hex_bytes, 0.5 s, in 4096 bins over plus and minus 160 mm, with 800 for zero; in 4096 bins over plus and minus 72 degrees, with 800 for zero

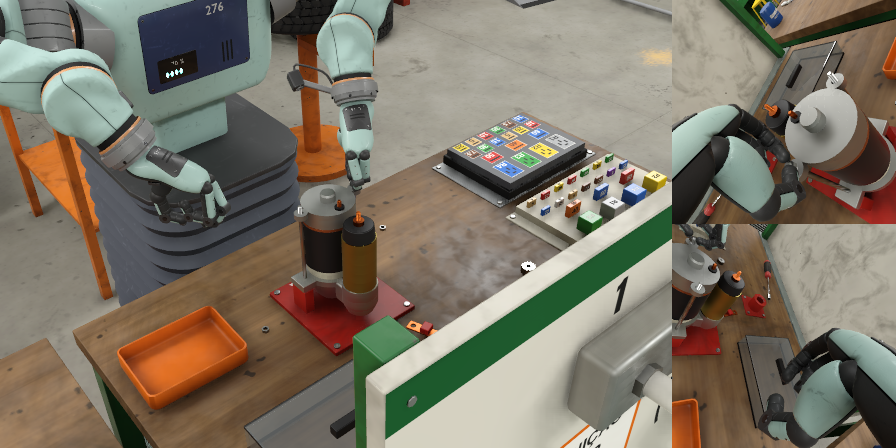R -185 544 727, 0 100 0, 98 0 -20, 8, tips 15 25 91, 15 54 92, 6 36 62. L 6 612 909, -1 100 0, -19 0 98, 0, tips 15 -30 91, 15 -48 92, 6 -37 54. Base. Camera 795, -2 60 80, 100 3 0

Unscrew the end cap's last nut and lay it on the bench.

7FA7FD802800800800E578008008008008008008008008007F38117FC8037FB1FEFF98008008008008008008007F37F8800800800
